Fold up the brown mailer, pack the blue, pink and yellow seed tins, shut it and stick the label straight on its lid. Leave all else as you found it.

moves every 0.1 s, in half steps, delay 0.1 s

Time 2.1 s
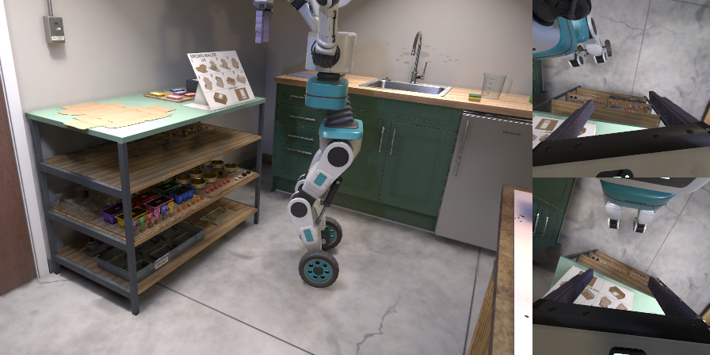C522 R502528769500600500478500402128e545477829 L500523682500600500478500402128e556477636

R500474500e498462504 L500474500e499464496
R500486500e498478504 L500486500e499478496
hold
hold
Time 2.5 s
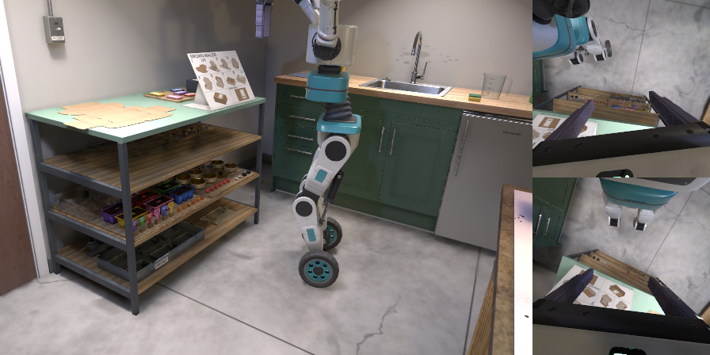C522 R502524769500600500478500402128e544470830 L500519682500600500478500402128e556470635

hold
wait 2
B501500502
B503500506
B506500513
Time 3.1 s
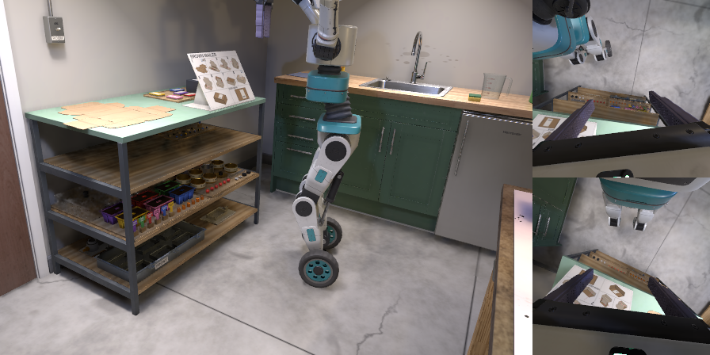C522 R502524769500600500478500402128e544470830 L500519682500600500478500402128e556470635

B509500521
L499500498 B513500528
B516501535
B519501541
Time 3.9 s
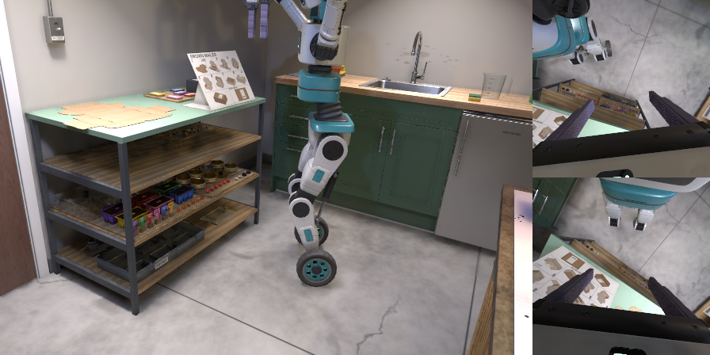C522 R486524753500600500498500400128e515470820 L502519667500600500498500400128e565470632

B531502568
B532502572
B534502575
B535503578
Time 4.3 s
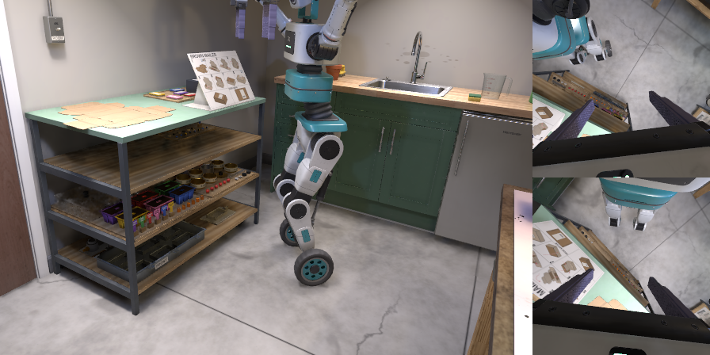C522 R473524732500600500518500402128e488470805 L506519652500600500518500402128e576470630

B536503581
R500500497 L500500497 B537503583
B538503583
B538503584
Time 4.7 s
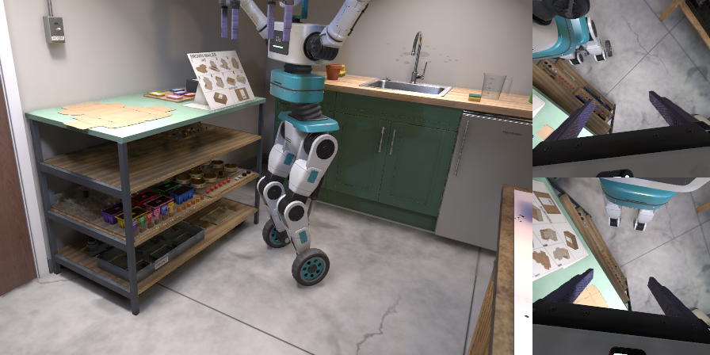C522 R463524705500600500542500409128e461470779 L515519635500600500542500409128e588470632

B538503584
B537503583
B536503581
B536502579
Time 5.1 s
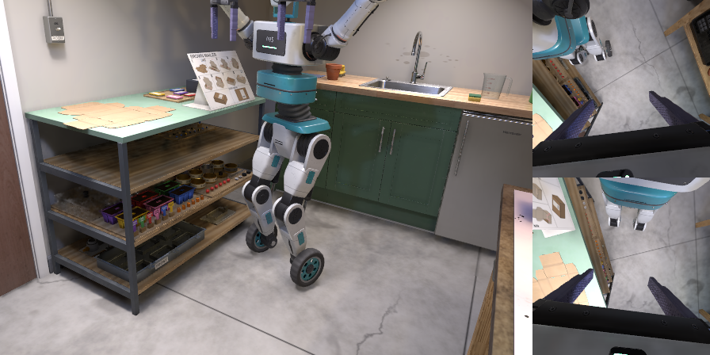C522 R461524676500600500563500423128e440470747 L529519621500600500563500423128e600470636

B535502577
B533502574
B531502570
B529502565
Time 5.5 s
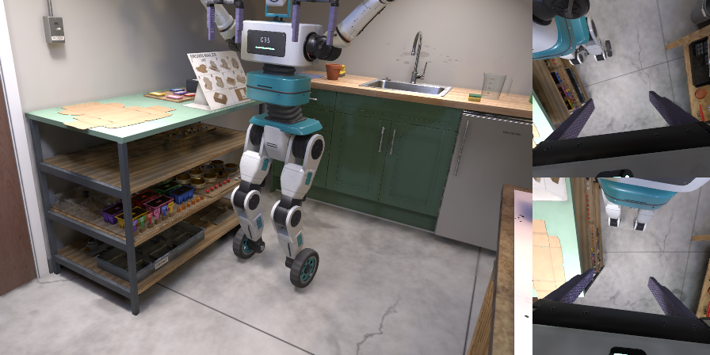C522 R465524649500600500580500439128e428470713 L544519611500600500580500439128e610470642

B528502560
B525501555
B522501550
R500500503 B520501544
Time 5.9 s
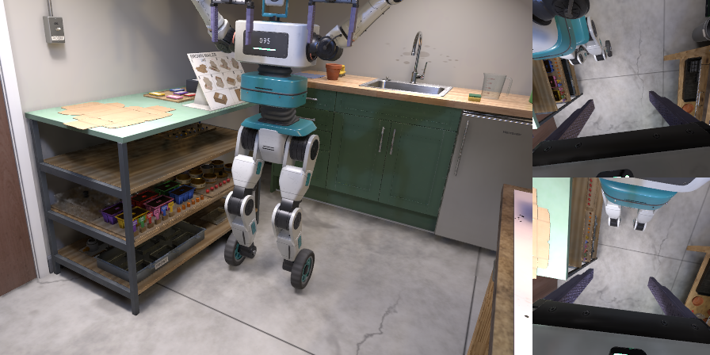C522 R473524628500600500589500455128e425470685 L557519606500600500589500455128e616470649

B517500537
L497500500 B514500530
B510500524
B507500517
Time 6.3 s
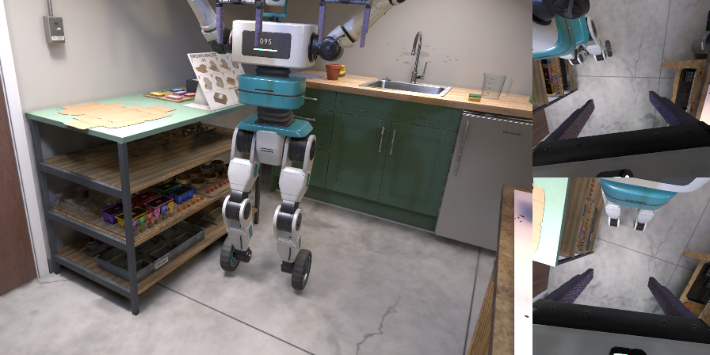C522 R480524617500600500594500466128e425470667 L566519605500600500594500466128e620470654

R498498501 L500500500 B504500509
B503500501
B508500492
B517500481
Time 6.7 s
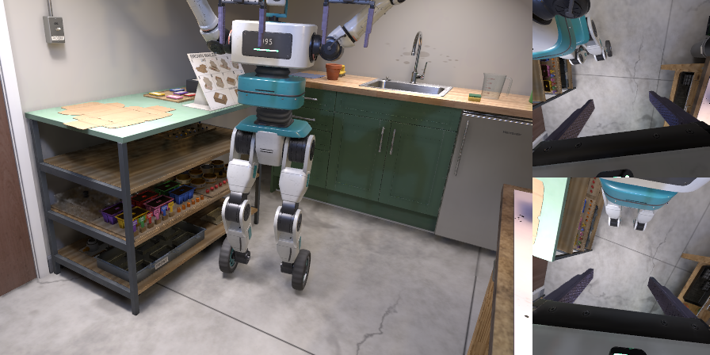C522 R482523614500600500595500469128e425470662 L568519604500600500595500469128e620470655

B528499469
B538499459
L495500496 B546498450
R497502500 B553497441
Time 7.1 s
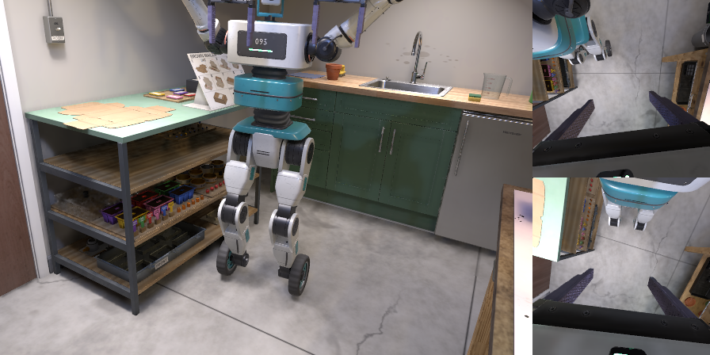C522 R471523607500600500592500461128e419470660 L556519590500600500592500461128e612470636

B558496434
B563496429
B566496426
B567496425
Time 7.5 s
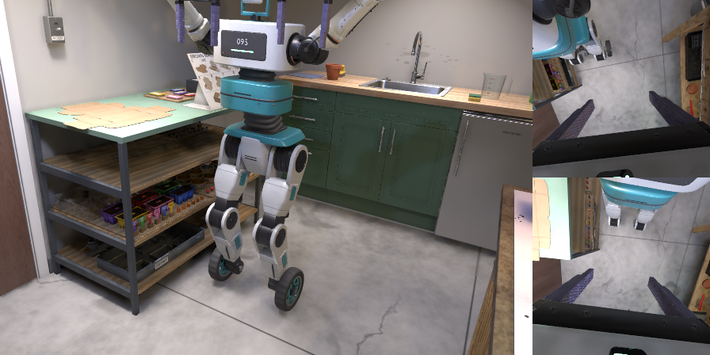C522 R443524595500600500583500444128e402470657 L523518561500600500583500444128e587470595

L497500500 B567495425
L498500501 B565495426
B562496430
B558496435
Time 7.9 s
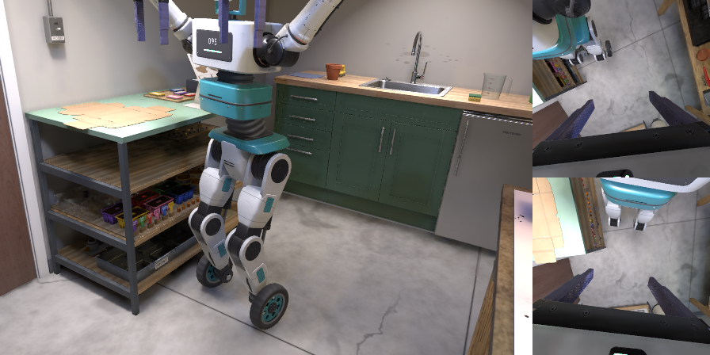C522 R409524587500600500568500427128e383470657 L479519536500600500568500427128e549470555

B552497442
B544498451
B535499460
L506498501 B526499470
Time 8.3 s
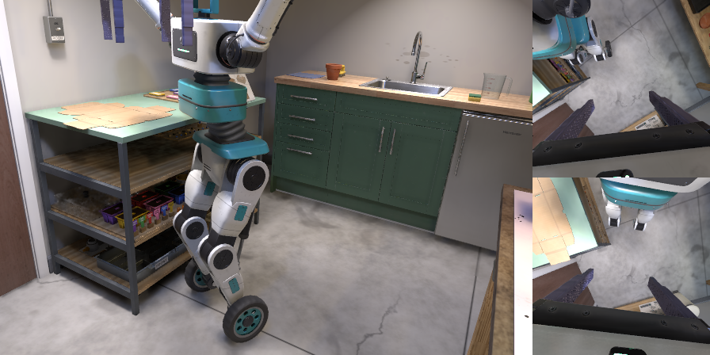C522 R380524587501600500554500416128e368470660 L441519524500600500554500416128e514470530

R503498500 B516500481
B506500492
R504498499 L506500501 B500500494
B498500487
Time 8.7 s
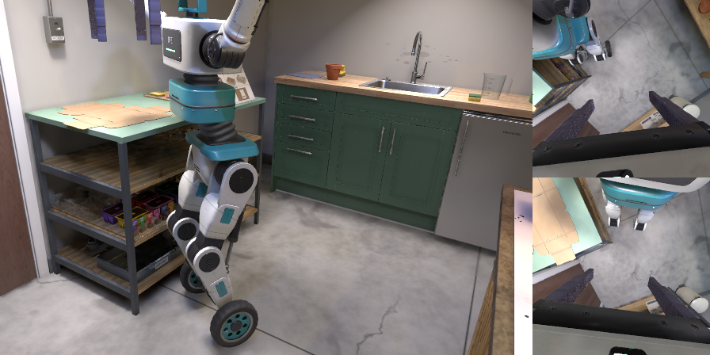C522 R371524588501600500548500412128e363470662 L427519521500600500548500412128e500470523

B497500475
L496500501 B497500464
B496500455
R500500503 B495501447
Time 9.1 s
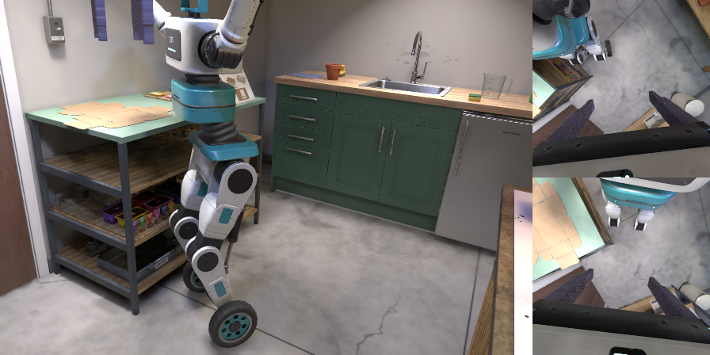C522 R370523594500600500542500409128e367470668 L422519524500600500542500409128e494470521

B494501439
L498500501 B493501432
B492500427
B492500424
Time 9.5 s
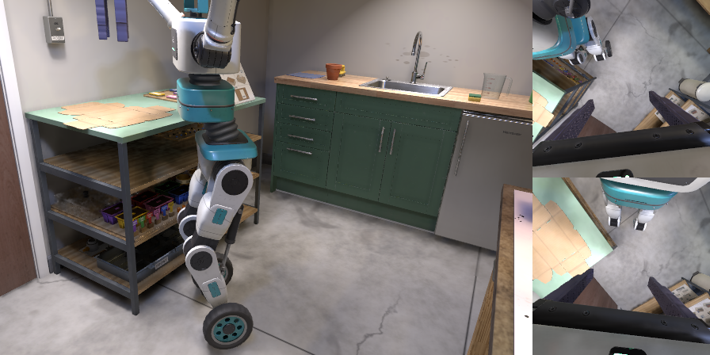C522 R368524611500600500525500403128e378470685 L406519533500600500525500403128e477470517

B492500422
B492501421
R500500500 B492501421
B492501423
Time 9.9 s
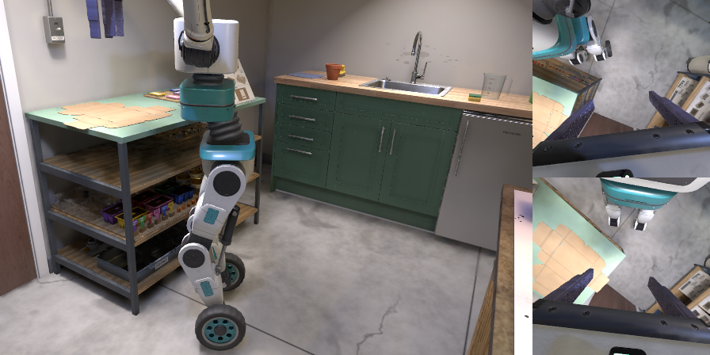C522 R369524634500600500502500400128e397470703 L388519549500600500502500400128e453470516

B492500427
B492500431
B493500437
B494501444
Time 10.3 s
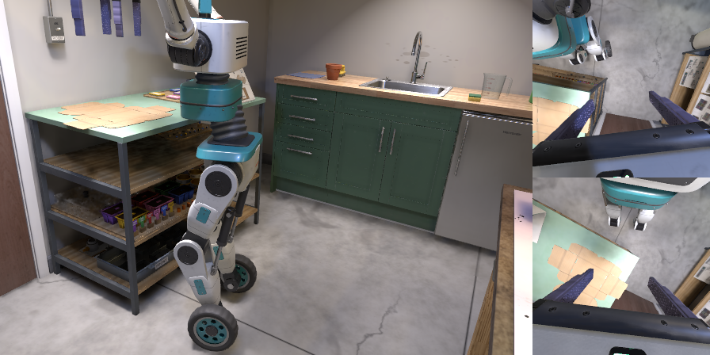C522 R376524654500600499479500402128e418470715 L375519567500600500479500402128e431470521

B495501453
B496500462
R500500497 L500500497 B498500472
B499500482
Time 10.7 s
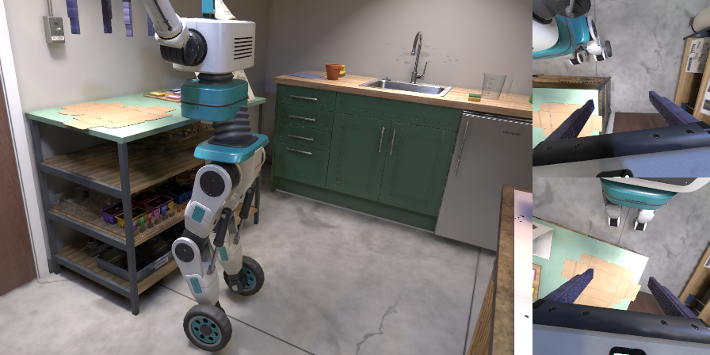C522 R383524667500600500465500406128e433470721 L369519581500600500465500406128e418470527

B499500492
R499500498 L500500497
L502500499
hold
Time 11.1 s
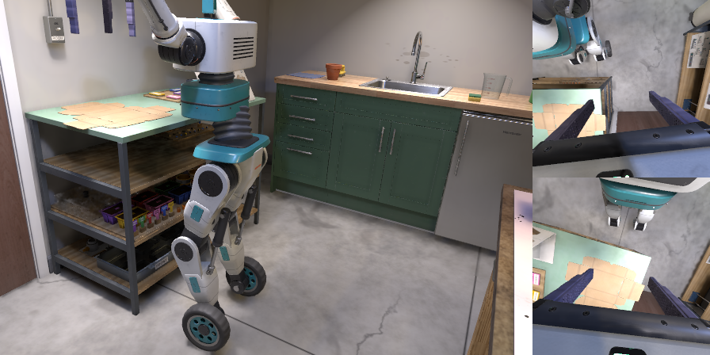C522 R384524669500600500462500408128e437470722 L368519584500600500462500408128e415470528

hold
hold
hold
B497500500
B487500500
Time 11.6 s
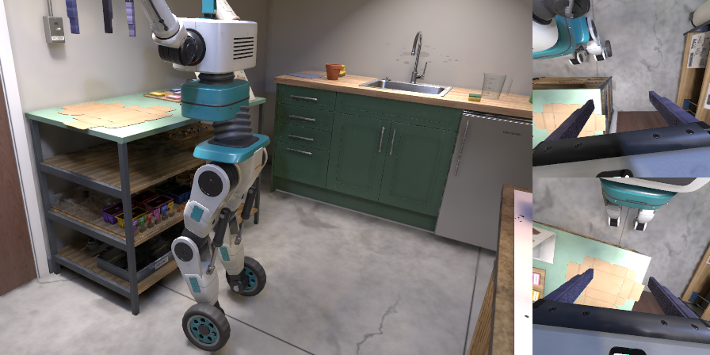C522 R384524669500600500462500408128e437470721 L368519583500600500462500407128e415470528

B476500500
B474500500
B484500500
hold
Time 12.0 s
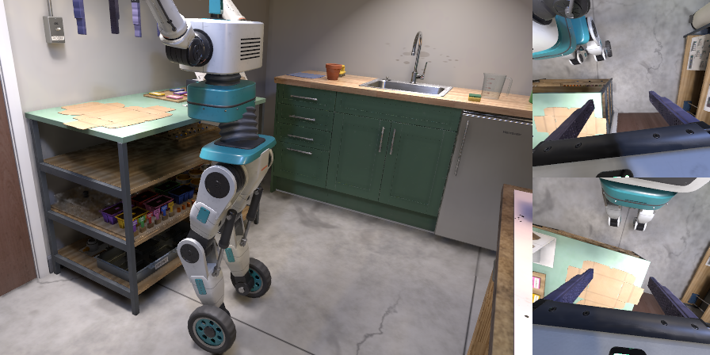C522 R392523666500600500462500407128e444470718 L376518580500600500462500407128e422470525

hold
hold
hold
hold
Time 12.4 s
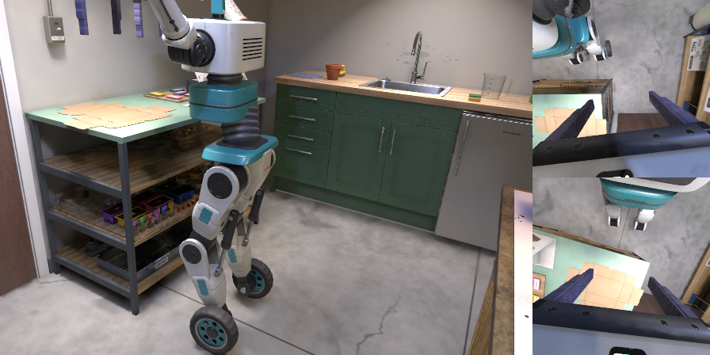C522 R392524666500600500462500408128e445470718 L376519580500600500462500407128e423470524

hold
hold
hold
hold
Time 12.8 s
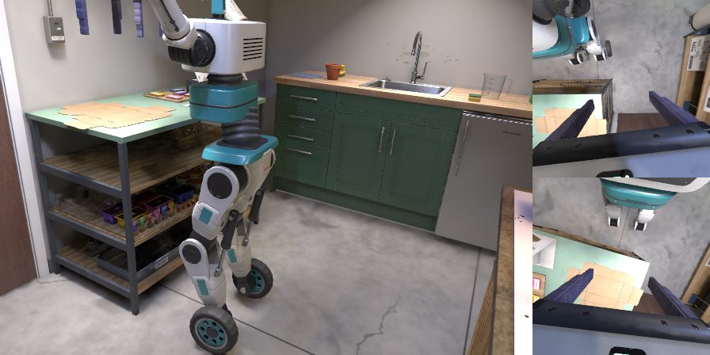C522 R393524666500600500462500408128e445470718 L376519580500600500462500407128e423470524

R503540533496500498462 L482538496521494517468
R505578566492498496460 L462574494541490534460
R507572558492498496460 L467568500539492531460
R504540535 L480540507523496517460
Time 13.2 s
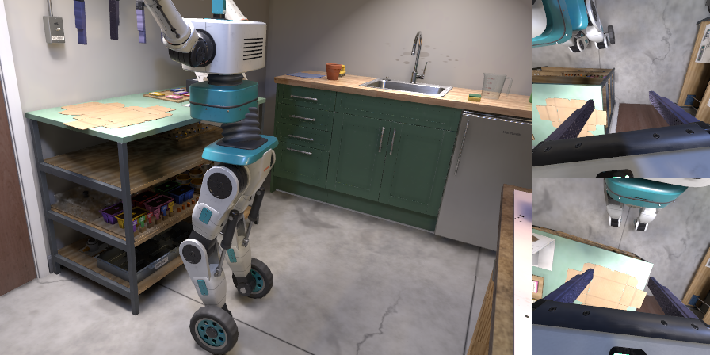C522 R393532673501600497462497407128e446475726 L373527579487598515465509407128e425483512

R504526525499500498460e508508517 L489526509514498509500
R504524522499500498463 L489524506513500507460
R503522520499500498500 L490526503515500506469e483576481
R501524522 L488526504515498506500e493566485
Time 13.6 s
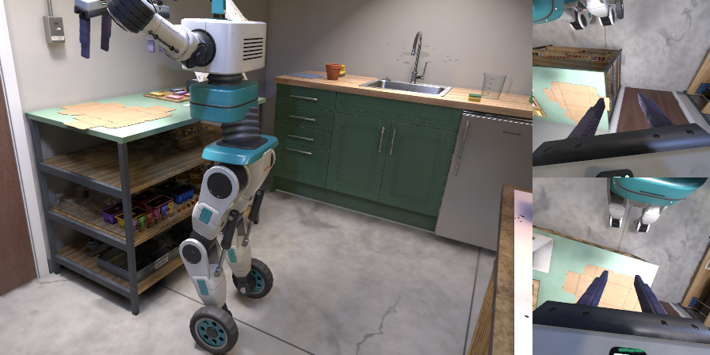C522 R394539679502600494463495407053e448478733 L369534581477593529465520408067e422502504

R501524522499500498500 L490524507513498507500
R503522520 L490524507510500507500
R503532528499500498463 L488532514516502505463
R506560554499502498500 L479560539529506498500
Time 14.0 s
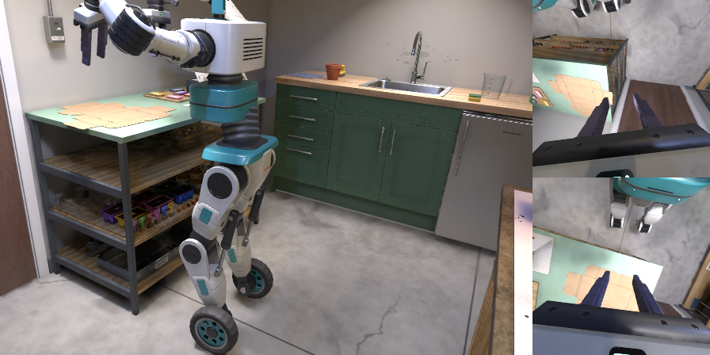C522 R394544683503600493463495407053e449482737 L367539582472588538465528411057e424512500

R507586578499504496468e525544549 L470580563538512491464
R505600589499504496500e525548546 L465586580532514486500
R502604589502506496500 L462586585522514486500
R501604590505508496500 L460586589509514488500
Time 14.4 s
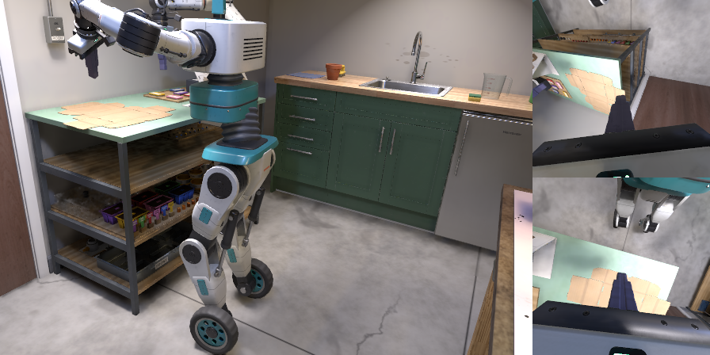C522 R396561698506600492461495408000e454491746 L361554594480578560460549422000e425515500

R502604589506510498500 L460582589497512490500
R502604589507512502500e525542529 L461582590485510494500
R504606588508514507500 L464582591475510497500e377592602
R506606586509514511500 L469580592466510498500
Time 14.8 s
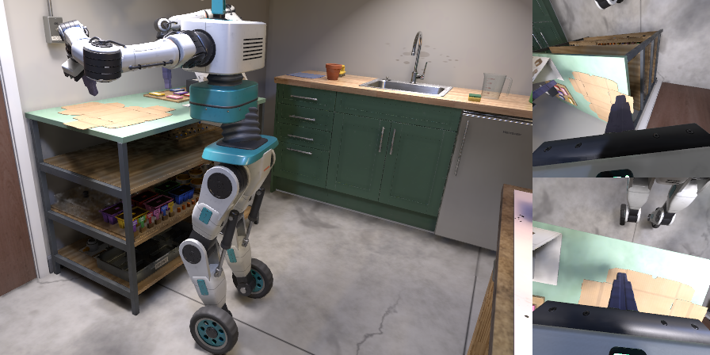C522 R396584718507600495454499411000e458502753 L352573613493579561457552427000e398534511

R505596579509514511500 L472578592457508500500
R502556546 L475578592450508500500
R501516514 L475576589447510500500
L478572587444510500500
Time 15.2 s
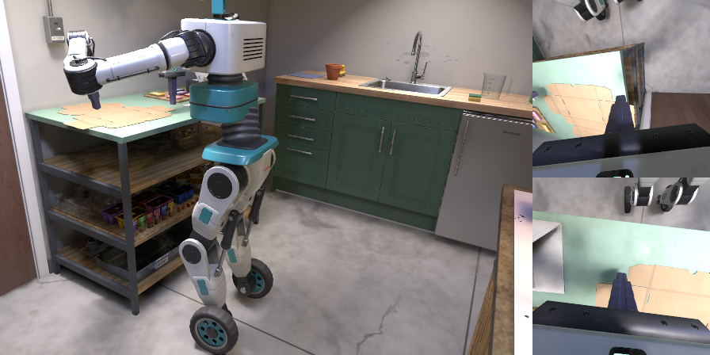C522 R397603733501600499446499416000e463510758 L346590633499594535451530418000e375546542

L482564579446508501500
R500500500 L492538549467506503500
L498512517488502501500
hold
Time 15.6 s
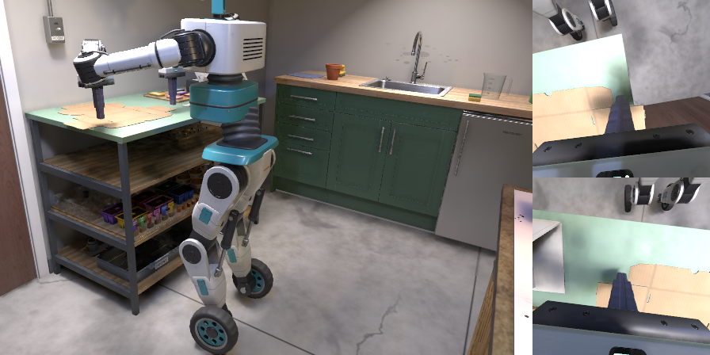C522 R397603734500600499446500416000e463510758 L342603649501600501445501416000e367544578

hold
R494538499 L504538509
R492568496 L505568514
R494556495 L504558512
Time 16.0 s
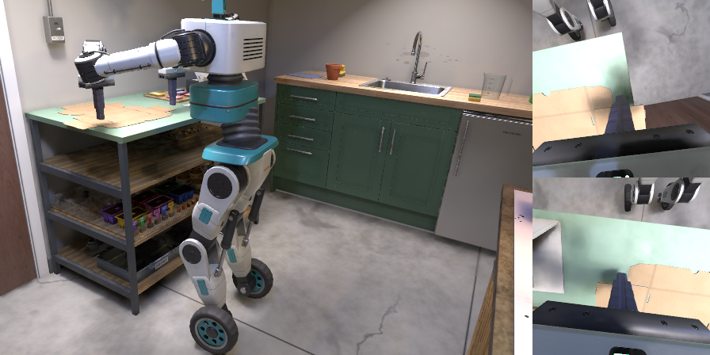C522 R396606733500600500446500416000e462511758 L342606649500600500446500416000e367545579

R494524495 L503524508
R494506492e494510499 L506506508
R493500490e494510499 L507500510
R495500494e498510501
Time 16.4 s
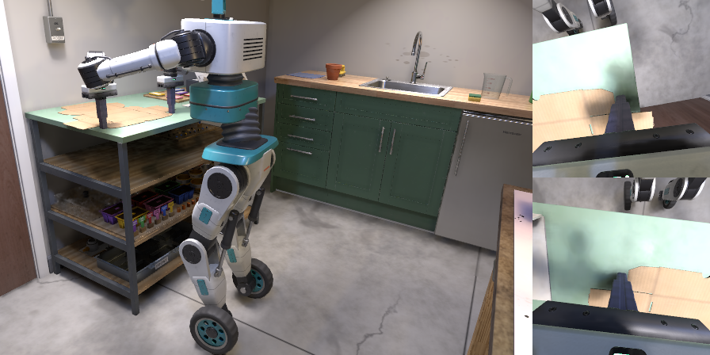C522 R395614731500600500446500416000e458515757 L343613651500600500446500416000e368549581

R501498494e500500500 L504498499
R515486473e506492501 L518486481
R525472451 L531472461
R532476440 L538476451
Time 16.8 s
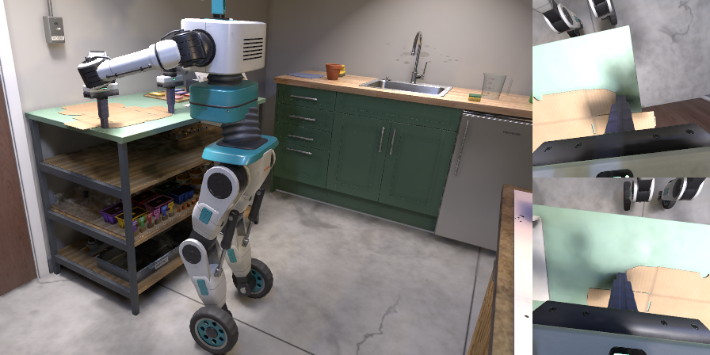C522 R396613729501600500446500416000e459515757 L345612650500600500446500416000e368549579

R533490442 L540492447500500500500
R535498443 L540500447
R533498442 L537500446
R535498440 L537500446
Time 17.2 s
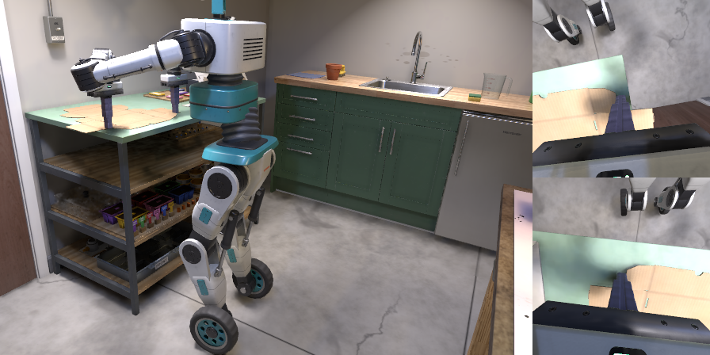C522 R403610717500600500446500416000e460514757 L353610639499600500446499416000e369549566

R535500440 L539500445
R533500442e484492492 L539500445
R531496446 L536498452
R517486459 L526486475
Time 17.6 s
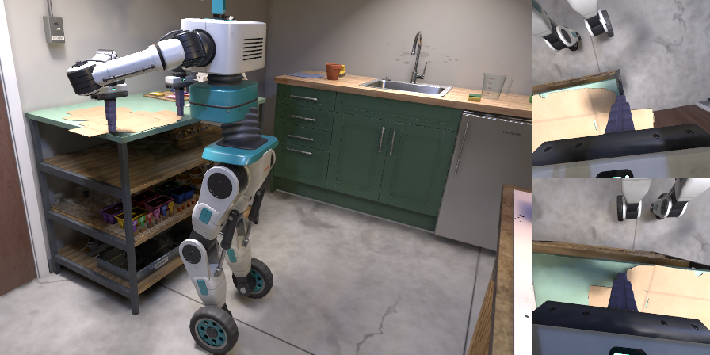C522 R411610705500600500446500416000e457513756 L361609627499600500446499416000e371549553

R500476477 L514474499
R489472483498500501500 L511470514
R491476484 L512478516
R496496495 L504498505
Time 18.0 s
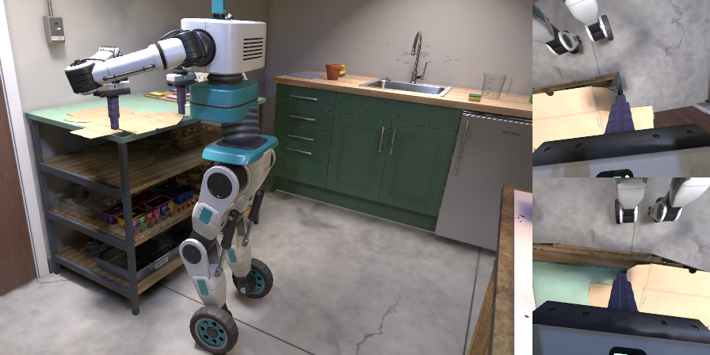C522 R413605700500600501446501416000e455510755 L365605624499600499446499416000e372547551

R506518508 L494520492
R512530519 L488530481
R509526526 L481528482
R482508542 L454508500
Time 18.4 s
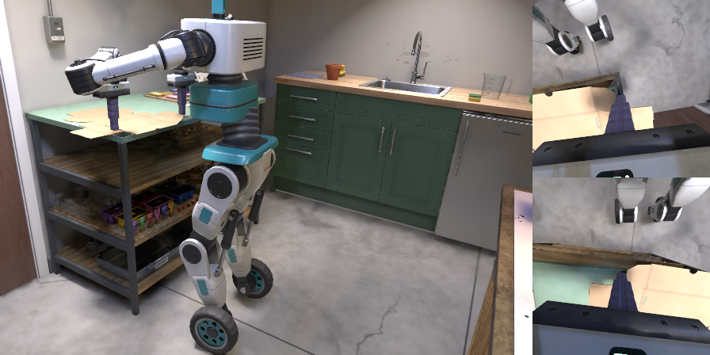C522 R414608701500600500446500416000e457512756 L364607623500600500446500416000e372548549

R445488557e506494501 L425488527
R415482567e487490493 L405480553
R398484571 L394484566
R391490571 L391490571
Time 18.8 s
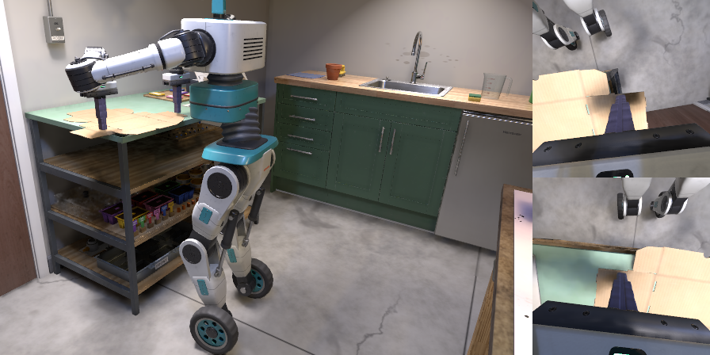C522 R404607712500600500446500416000e458512756 L349607628501600500446500416000e370547556

R392498570 L393496571
R408502561 L406502562
R423506551 L419506552
R434508543 L433506544
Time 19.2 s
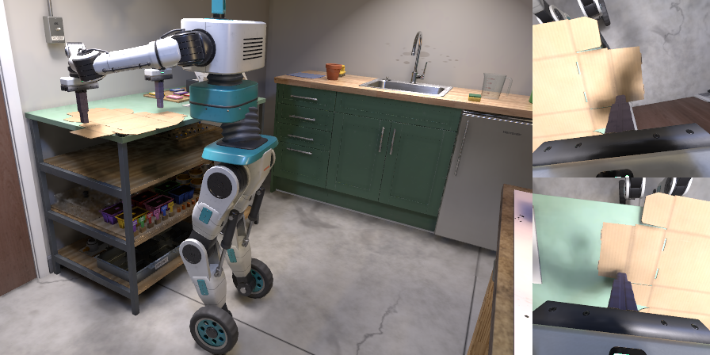C522 R381606726501600499446500416000e448515752 L327606642502600499446500416000e367542579

R459506526 L461504528
L484502509
hold
hold
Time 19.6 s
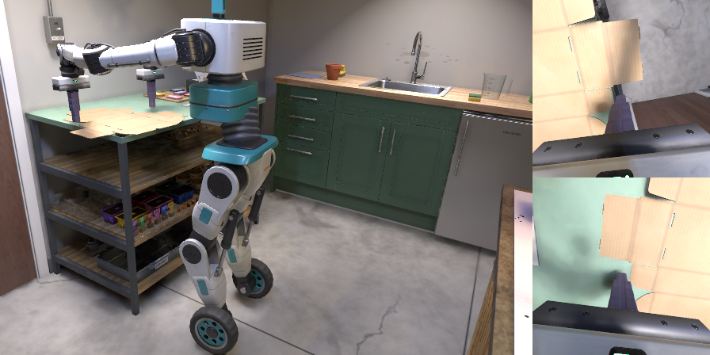C522 R372607732500600499446500416000e442518748 L318607648501600500446500416000e368539592

R498522497e494500495 L503522508
R496540491e486512491 L504542512
R496536491 L506534511
R496518495 L504514505
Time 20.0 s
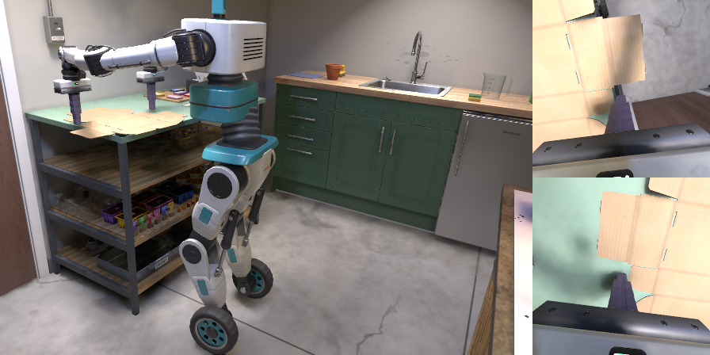C522 R372611731500600500446500416000e441519747 L318611649500600500446500416000e369541593

R494506492 L504504509
R493502488 L506504511
L506502508
R499496498 L502498503
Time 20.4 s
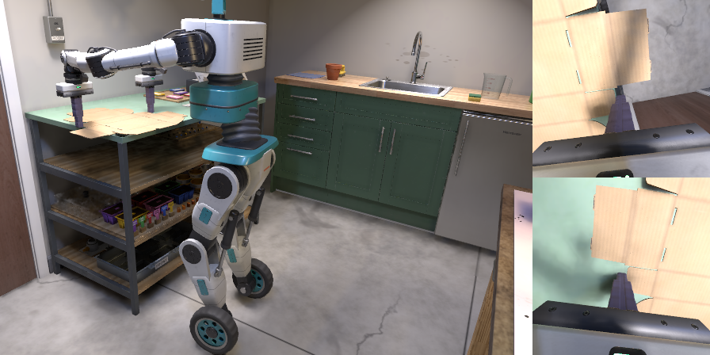C522 R371614729500600500446500416000e439520746 L319613651500600500446500416000e369542595

R498484497 L502486503
R496470495 L504470505
R496464491 L506464511
R493466488 L508466514
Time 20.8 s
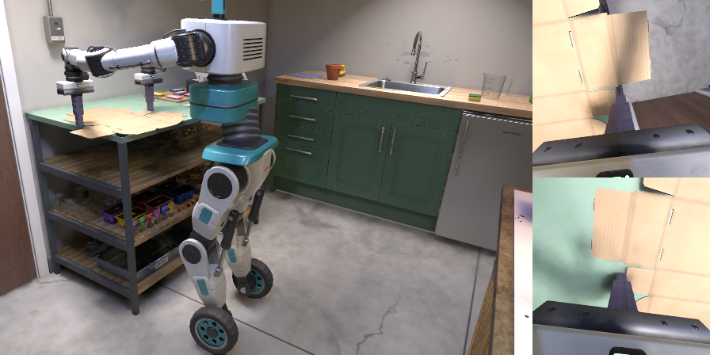C522 R370610729500600500446500416000e439519746 L320610651500600499446499416000e369541594

R488470484 L511470517
R489476486 L509476516
R496496495 L504498505
R506518508 L496520491
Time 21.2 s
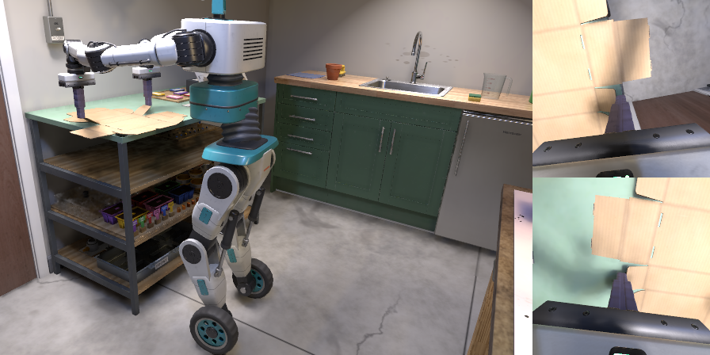C522 R369604727500600500446500416000e439516745 L321604653499600499446499416000e368538595

R512530519 L488532481
R514532522 L486532478
R510530513 L490528487
R500524497 L500524500
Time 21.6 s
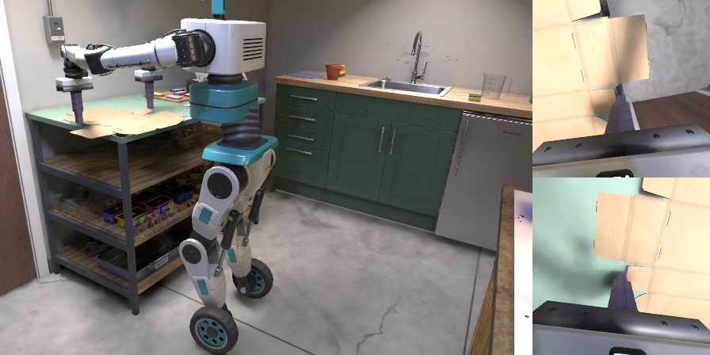C522 R371609730500600500446500416000e441518747 L319609650500600500446500416000e368540594

R496514495 L504514505
hold
R500500500 L500500500
L500500500
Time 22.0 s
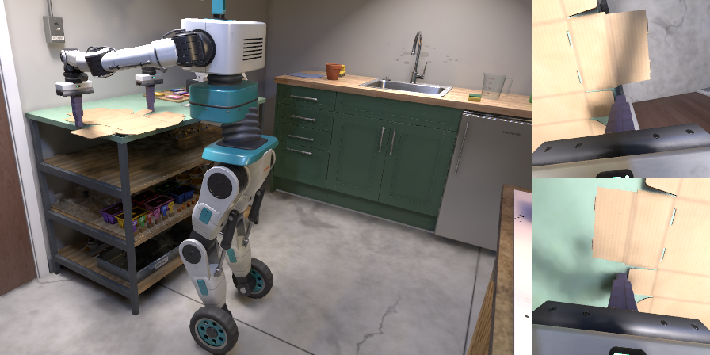C522 R371612730500600500446500416000e440520747 L319612650500600500446500416000e369542594

R498496497
R490474487 L501502502
R483452475 L502502503
R478450469
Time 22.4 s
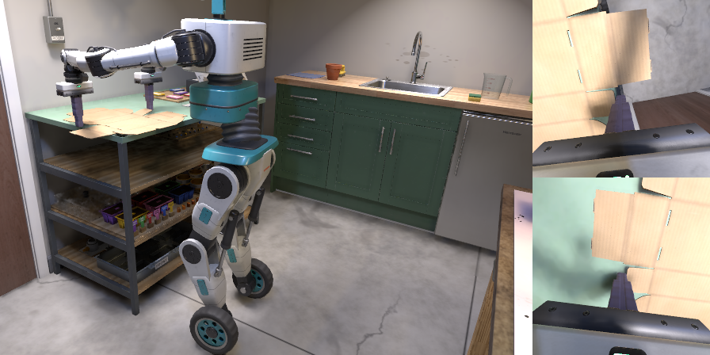C522 R370609728500600500446500416000e440519746 L319613651500600500446500416000e369542594

R476462463e479480479
R470478455e470484470
R465492448
R465510444492500503500
